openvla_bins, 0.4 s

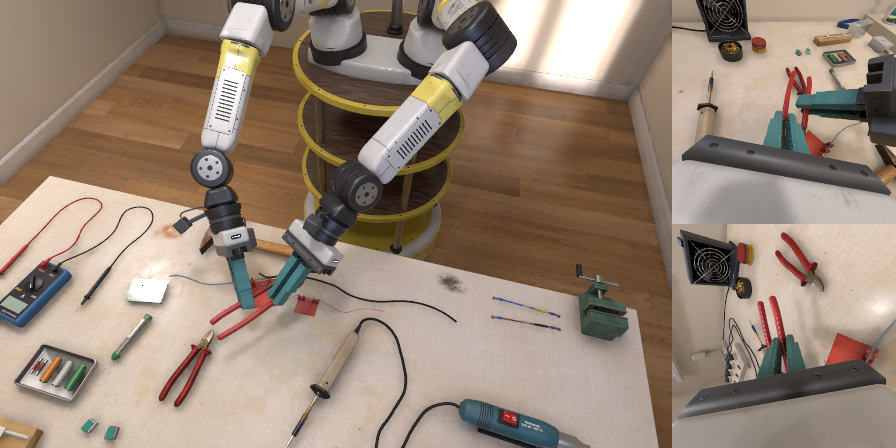R -175 150 856, 23 97 8, -42 3 91, 11. L -112 139 850, -58 80 18, -66 -58 48, 9. Camera 851, 0 -64 -77

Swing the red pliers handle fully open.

122 120 134 128 142 146 0 128 128 128 128 128 128 0
